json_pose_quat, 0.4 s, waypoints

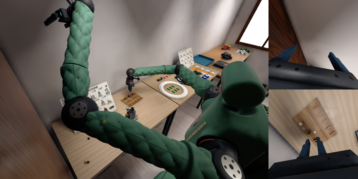R 789 -398 123, 0 0 -100, -78 63 0, 23. L 1007 76 788, 87 18 -46, 7 -97 -24, 110. Base. Camera 297 570 950, 33 -73 -60, -89 -46 6
{"right": {"position": [0.789, -0.398, 0.123], "rotation": [0.001, 0.431, -0.902, -0.002], "gripper": 0.023}, "left": {"position": [1.007, 0.076, 0.788], "rotation": [0.121, -0.855, 0.030, -0.503], "gripper": 0.110}, "base": [0.000, 0.000, 0.000]}

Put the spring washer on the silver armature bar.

{"right": {"position": [0.810, -0.446, 0.052], "rotation": [-0.001, 0.500, -0.866, 0.002]}, "left": {"rotation": [0.120, -0.856, 0.030, -0.503]}}
